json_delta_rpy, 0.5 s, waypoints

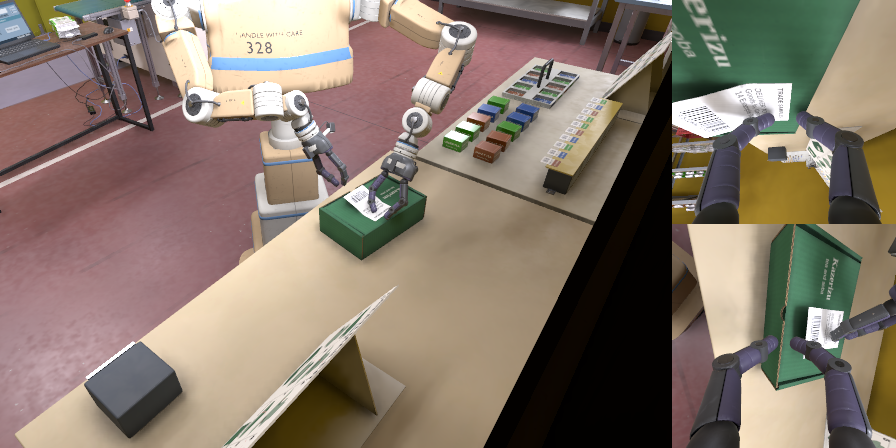R 392 99 116, 26 46 -85, 70 51 49, 13, tips 0 -15 146, 0 15 146. L 514 184 96, 37 -46 -81, 80 60 3, 25, tips 0 23 146, 0 -19 146. Base. Camera 1412 -113 831, -75 15 -64, 20 98 -1

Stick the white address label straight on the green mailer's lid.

{"right": {"position": {"x": 25.2, "y": -34.7, "z": 10.6}, "rotation": {"roll": -0.3, "pitch": -9.4, "yaw": 8.7}, "grip": 0.11, "index": {"index_x": 0.0, "index_y": 0.1, "index_z": 0.0}}, "left": {"position": {"x": -19.7, "y": -13.2, "z": 7.8}, "rotation": {"roll": 0.9, "pitch": 0.9, "yaw": 0.2}, "grip": 0.29, "thumb": {"thumb_x": 0.0, "thumb_y": 2.1, "thumb_z": -0.2}, "index": {"index_x": 0.0, "index_y": -8.4, "index_z": 1.4}}, "base": {"forward": -0.2, "left": 0.6, "turn_left": 0.0}}
